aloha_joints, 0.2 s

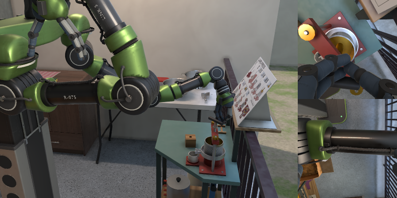R joints 6 91 122 4 108 -3, 239 -243 1569, 0 0 -100, 100 0 0, 126, tips 0 -75 146, 12 74 147, -12 74 147. L joints 23 48 61 34 -88 124, 730 424 1069, 0 0 -100, 78 -63 -1, 0, tips 0 3 144, 12 -4 146, -12 -8 147. Torso joints 699. Base. Camera 630 -931 1762, -19 90 -40, 98 20 -1
[0.393, 0.837, 1.072, 0.595, -1.532, 2.162, 0.00, 0.000, 0.003, 0.144, 0.012, -0.004, 0.146, -0.012, -0.008, 0.147, 0.106, 1.582, 2.122, 0.071, 1.883, -0.059, 1.00, 0.000, -0.075, 0.146, 0.012, 0.074, 0.147, -0.012, 0.074, 0.147, 0.699, 0.000, 0.000, 0.000]

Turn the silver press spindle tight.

[0.358, 0.686, 1.347, 0.584, -1.614, 2.258, 0.00, 0.000, -0.007, 0.139, 0.012, 0.006, 0.142, -0.012, 0.006, 0.141, 0.108, 1.587, 2.125, 0.072, 1.877, -0.061, 1.00, 0.000, -0.075, 0.146, 0.012, 0.074, 0.147, -0.012, 0.074, 0.147, 0.699, 0.000, 0.000, -0.001]
